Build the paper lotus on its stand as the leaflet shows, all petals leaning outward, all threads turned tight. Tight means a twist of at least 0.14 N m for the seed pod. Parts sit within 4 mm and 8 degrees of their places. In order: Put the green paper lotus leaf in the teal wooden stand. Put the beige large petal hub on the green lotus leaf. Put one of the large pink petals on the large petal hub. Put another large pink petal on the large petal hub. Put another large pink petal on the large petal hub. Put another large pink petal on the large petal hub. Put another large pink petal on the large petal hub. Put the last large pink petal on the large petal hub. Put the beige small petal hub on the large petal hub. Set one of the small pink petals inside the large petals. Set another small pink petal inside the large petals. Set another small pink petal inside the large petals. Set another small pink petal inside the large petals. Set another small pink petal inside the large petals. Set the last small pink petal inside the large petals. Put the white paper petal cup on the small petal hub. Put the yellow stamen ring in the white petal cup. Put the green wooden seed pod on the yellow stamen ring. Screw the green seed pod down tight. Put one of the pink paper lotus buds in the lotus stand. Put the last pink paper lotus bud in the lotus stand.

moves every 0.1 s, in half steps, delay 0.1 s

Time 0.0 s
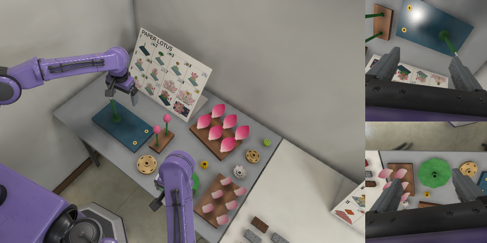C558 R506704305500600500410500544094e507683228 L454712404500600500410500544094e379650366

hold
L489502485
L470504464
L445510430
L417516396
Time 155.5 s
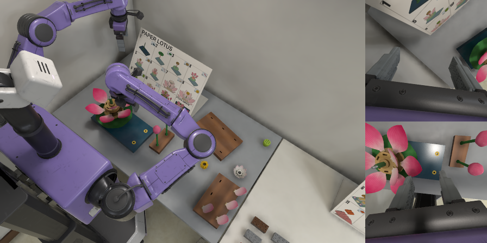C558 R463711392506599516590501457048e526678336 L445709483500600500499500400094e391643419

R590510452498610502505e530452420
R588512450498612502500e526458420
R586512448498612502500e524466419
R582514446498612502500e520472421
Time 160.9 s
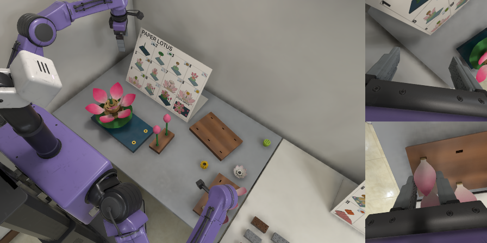C558 R544757304497600503561500580038e498719235 L445709483500600500499500400094e391643419

hold
R500496500
R500474500
R500448502
R495426518500496500500e536460503
R489416539500490500500
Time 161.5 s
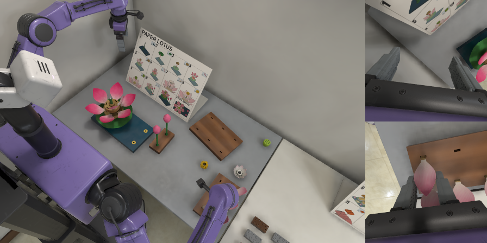C558 R544753304497600503561500580038e499717235 L445709483500600500499500400094e391643419

R477410577500478500500
R466406610498470500500
R454406635498462500500
R445410649500458500500
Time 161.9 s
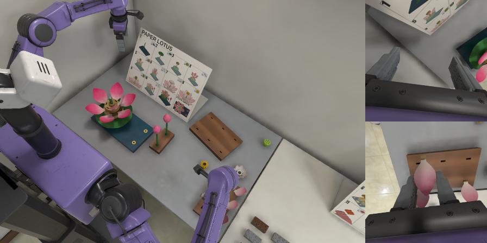C558 R541739315497600502552500586038e510708238 L445709482500600500499500400094e391643419

R435414654500454500500
R429418655502452500500
R423420653502452500500
R419424653502450500500
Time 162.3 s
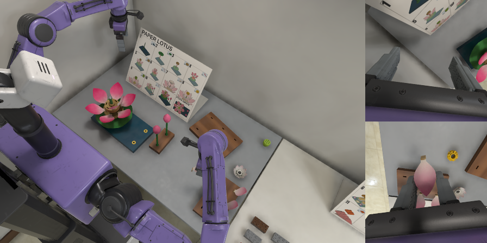C558 R531726339497600500530501595038e528691254 L445709483500600500499500400094e391643419

R413428650502450500500
R407430650502450500500
R399434647502450500500
R394436645502450500500e488414666
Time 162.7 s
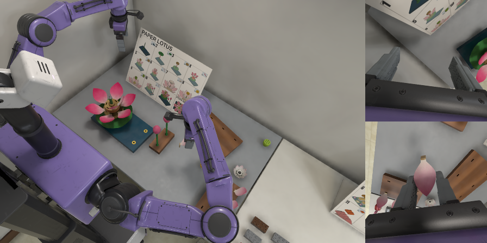C558 R518715361497600499504501600038e536672277 L445709483500600500499500400094e391643419

R388442640502448500500e474428665
R382446638502448500500e462444664
R374452634502446500500e449452661
R368456631502446500500e435462656
